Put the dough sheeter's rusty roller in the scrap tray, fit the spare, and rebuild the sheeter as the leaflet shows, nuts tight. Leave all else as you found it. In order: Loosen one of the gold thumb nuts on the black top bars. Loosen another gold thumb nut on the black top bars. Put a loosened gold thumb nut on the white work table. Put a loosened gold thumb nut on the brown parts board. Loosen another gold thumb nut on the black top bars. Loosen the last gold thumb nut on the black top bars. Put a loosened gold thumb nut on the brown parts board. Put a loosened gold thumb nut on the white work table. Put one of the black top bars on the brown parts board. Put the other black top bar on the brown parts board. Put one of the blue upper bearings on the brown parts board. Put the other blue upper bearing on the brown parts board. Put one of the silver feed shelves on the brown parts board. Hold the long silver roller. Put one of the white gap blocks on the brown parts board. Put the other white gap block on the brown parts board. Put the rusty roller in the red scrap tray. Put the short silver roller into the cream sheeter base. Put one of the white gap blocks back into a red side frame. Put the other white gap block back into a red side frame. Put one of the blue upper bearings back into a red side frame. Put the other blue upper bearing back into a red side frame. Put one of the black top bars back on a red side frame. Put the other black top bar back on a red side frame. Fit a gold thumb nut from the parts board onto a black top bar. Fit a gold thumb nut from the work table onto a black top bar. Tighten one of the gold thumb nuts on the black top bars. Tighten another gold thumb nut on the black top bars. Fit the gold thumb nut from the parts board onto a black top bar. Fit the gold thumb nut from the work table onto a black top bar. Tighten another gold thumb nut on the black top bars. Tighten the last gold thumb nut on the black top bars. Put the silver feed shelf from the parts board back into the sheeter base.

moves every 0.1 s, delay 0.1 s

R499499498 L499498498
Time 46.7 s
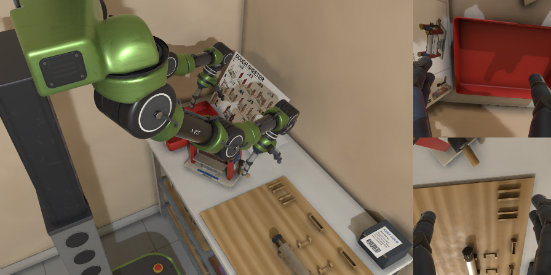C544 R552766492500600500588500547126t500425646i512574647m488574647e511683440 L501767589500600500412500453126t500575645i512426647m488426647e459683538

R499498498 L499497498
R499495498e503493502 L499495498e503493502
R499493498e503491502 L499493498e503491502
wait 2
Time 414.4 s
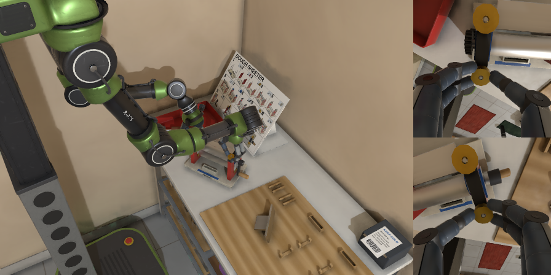C544 R525768506500600499567499425016t500483644i512515645m488517646e462701451 L488768529499600501579501438016t500517644i512485645m488483646e389705528

R499499499501574500500i500484493m500480492 L498499500498574499500
R499499499501573499500t500522490i500485494m500481492 L498499500499574500500
R499499499501572499500 L498499500499572501500t500478490
R498499500501569499500t500519491i500487495m500484493 L498499500499569501500t500480491i500514494m500515494
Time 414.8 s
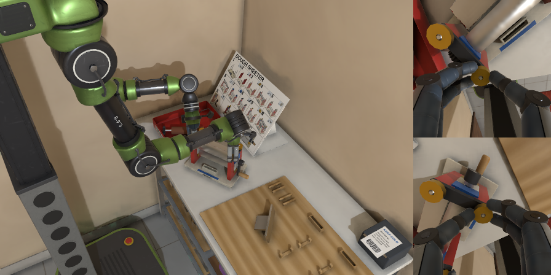C544 R525768506499600498492498400016t500483644i512514645m488517646e450704444 L488768529501600501510501400015t500517644i512485645m488483646e401702531

R499498500501553499500t500509497i500494498m500492498 L498498501499553501500t500491497i500506498m500507498
R498497501t500499500i500501500m500501500 L498497501499531501500t500501500i500499500m500499500
R498497501501499498500t500499500i500502500m500502500 L499497501499499501500t500502500i500498500m500498500
R498498501501470499500t500498500i500503500m500503500 L499497500500470501500t500502500i500497500m500497500
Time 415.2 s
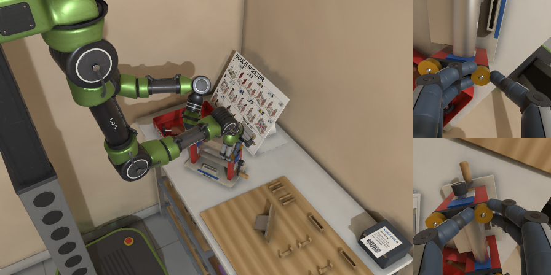C544 R525768506499600499435499424018t500481644i512515646m488517646e444706442 L487768529501600500450501414018t500518644i512485646m488482646e411698532

R498498501500448499500t500497500i500503500m500503500 L499498500500448500500t500503500i500497500m500496500
R498498501500435500500t500493500i500508500m500507500 L499499500500436500500t500506500i500492500m500494500
R498498501501430500500t500492500i500508500 L499499500499430499500t500507501i500492501
R499498501502427500500t500496501i500506501m500505500 L499499499499428499500t500505501m500496501
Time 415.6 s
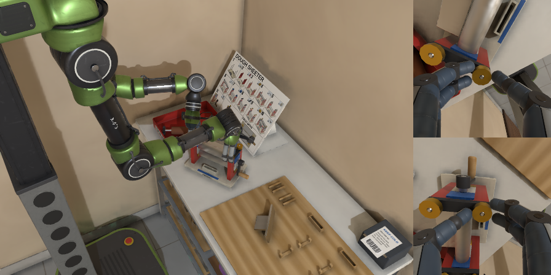C544 R524768506500600498473498404027t500477645i512520646m488521646e447705443 L488768529500600501491501400026t500523645i512480646m488478646e404701532

R500498501502427500500i500503501 L499499499499427499500
R500498500501426501500 L499499499500427499500i500498500
R499498500501428501500t500507500i500495500m500492500 L499499500500428499500t500492500i500505500m500508500
R499499500500430501500t500510500m500490500 L500498500500430498500t500490500i500509500m500505500
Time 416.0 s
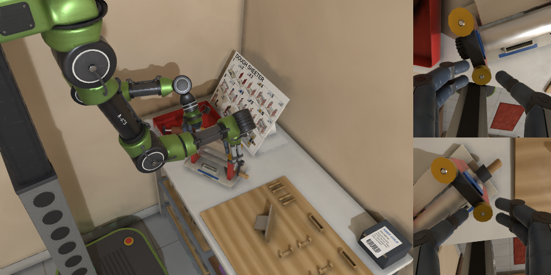C544 R525768506501600499551499414036t500473645i512526647m488526646e458702448 L488768529499600501566501424036t500527646i512474646m488474647e391705529

R498499500500440501500t500505500i500495500m500495500 L500498500500440498500t500495500i500506500m500506500
R498499500500460501500t500505500i500495500m500495500 L501499499500460497500t500498500i500505500m500505500
R498500499t500499500i500495500 L500501499500480498500t500497499i500501500m500502500
R499500500500494501500t500503499i500499499m500499499 L499501499500494499500t500489496i500507498m500507497
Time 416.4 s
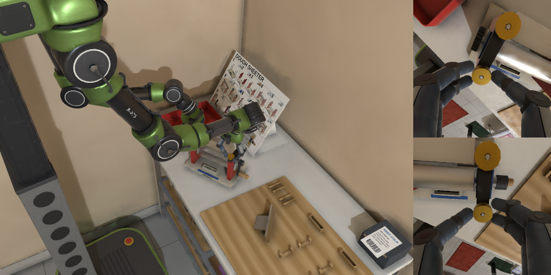C544 R524768506501600500594499466023t500480646i512520647m488518646e467697455 L488768529499600500598501483022t500520646i512481646m488481647e384706527

R499500500500507500500t500509497i500495498m500494498 L499500499500507500500t500481492i500512495m500513495
R499500500499527500500t500512496i500493497m500492497 L498500499500527500500t500486494i500510496m500510496
R499500500499547500500t500510497 L498500499500547500500t500486494i500510496m500511496
R500499500500561500500t500511496i500493498m500491497 L498499499500561500500t500485494i500510496m500511496
